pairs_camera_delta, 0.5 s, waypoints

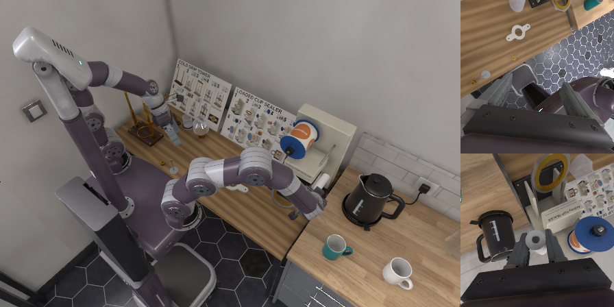R 324 157 1199, 29 -7 95, -76 -63 18, 33. L -217 -72 1246, 38 74 56, 19 53 -83, 94. Base. Camera 1352, -1 -64 -77

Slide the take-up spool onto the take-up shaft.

R: position x=-26 y=-29 z=+24 rotation rx=+0.1 ry=-0.6 rz=+0.2 grip=-17 | L: position x=+0 y=+0 z=+0 rotation rx=+0.0 ry=+0.1 rz=-0.1 | base forward=+0 left=-1 turn_left=+0.0
